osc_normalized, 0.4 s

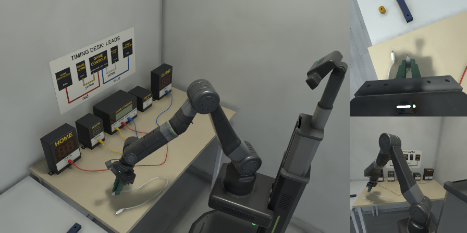R 537 337 70, 19 38 -91, 89 -45 0, 12. Base. Camera 11 1055 1131, 28 -75 -60, -92 -38 4

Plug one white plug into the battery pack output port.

[0.085, -0.558, 0.144, 0.001, -0.001, -0.284, 1.00, 0.000, 0.000, 0.000]
